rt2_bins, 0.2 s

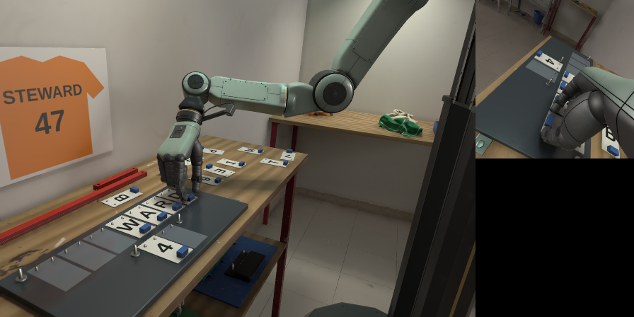R 575 219 42, -18 4 -98, 26 97 -1, 18, tips 19 30 149, 20 82 150, 8 52 89, -13 49 79. Base. Camera 349 906 381, 15 -93 -33, -98 -18 6

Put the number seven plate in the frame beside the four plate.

0 128 128 137 128 128 128 215 128 128 128 128 128 128 128 128 128 128 128 128 128 128 128
